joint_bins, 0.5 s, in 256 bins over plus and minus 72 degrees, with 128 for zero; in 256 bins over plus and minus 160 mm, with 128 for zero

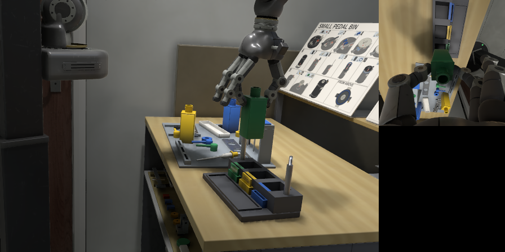R joints 30 38 -35 96 6 66 111, 371 -469 1060, -3 3 -100, -92 39 4, 44, tips 0 -35 176, 30 97 176, 0 33 178, -30 94 177. Torso joints 868. Base. Camera -450 -1146 1234, 64 73 -24, 76 -65 6

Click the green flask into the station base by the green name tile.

132 139 132 129 140 116 128 50 128 128 128 128 128 128 128 128 128 128 128 128 128 128 128 128
